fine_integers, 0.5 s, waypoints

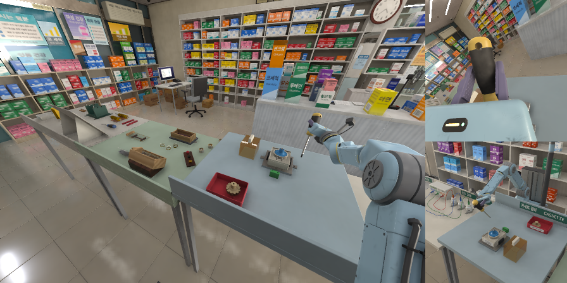R 805 67 257, 90 40 14, 42 -81 -40, 36. Base. Camera 19 226 552, 75 39 -53, 46 -89 0
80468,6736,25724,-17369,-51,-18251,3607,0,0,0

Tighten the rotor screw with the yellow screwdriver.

79519,16093,29577,-10410,-5620,-18053,18,-4,3,5
